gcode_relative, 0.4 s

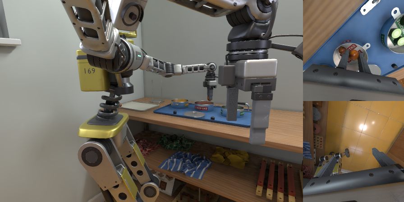R 376 -413 212, 0 0 -100, 0 -100 0, 110. L 511 485 89, 0 -1 -100, 11 -99 1, 28. Base. Camera 239 -756 332, -10 97 -20, 99 10 -4

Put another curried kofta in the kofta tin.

T2 G91 G1 X0.3 Y-0.1 Z-11.6 A0.0 B0.0 C0.0 S27.0
